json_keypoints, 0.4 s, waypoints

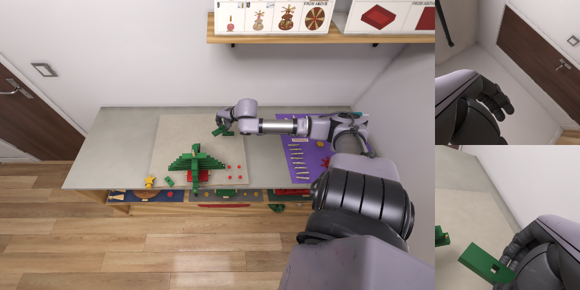R 434 -534 221, 2 4 -100, 93 -36 0, 20, tips 15 28 124, 22 63 125, 5 62 126, -12 43 56, -28 40 51. L 478 295 345, 69 8 -72, -73 12 -67, 42, tips 15 -18 124, 23 -76 125, 5 -75 125, -13 -76 122, -34 -76 109. Base. Head -60 58. Camera 194 -60 894, 27 -46 -84, -87 -50 0
{"right": {"points": [431.7, -539.7, 340.6, 415.6, -527.1, 220.7, 452.9, -541.7, 220.8], "thumb": [14.8, 27.7, 123.8], "index": [21.9, 63.0, 124.8], "middle": [5.0, 62.4, 125.8], "ring": [-11.8, 43.1, 55.6], "little": [-27.8, 40.4, 51.2]}, "left": {"points": [395.7, 284.9, 431.4, 455.2, 298.6, 323.6, 500.6, 290.9, 365.6], "thumb": [15.2, -18.1, 124.2], "index": [23.1, -75.6, 125.2], "middle": [5.0, -75.3, 125.1], "ring": [-13.4, -76.3, 121.8], "little": [-34.2, -76.5, 109.4]}, "base": [0.0, 0.0, 0.000], "head": [-1.051, 1.006]}

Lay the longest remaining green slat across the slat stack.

{"right": {"points": [492.7, -459.0, 399.2, 479.3, -453.8, 279.3, 504.6, -451.6, 279.3], "thumb": [18.1, 55.8, 112.9], "index": [21.0, 48.6, 119.9], "middle": [5.0, 47.2, 119.3], "ring": [-11.7, 43.2, 55.6], "little": [-27.6, 40.6, 51.2]}, "left": {"points": [395.5, 285.3, 431.3, 455.1, 298.9, 323.5, 500.4, 291.1, 365.5], "thumb": [15.3, -18.0, 124.2], "index": [22.9, -75.2, 125.2], "middle": [5.0, -74.8, 125.3], "ring": [-13.7, -76.0, 121.7], "little": [-34.4, -76.3, 109.5]}}
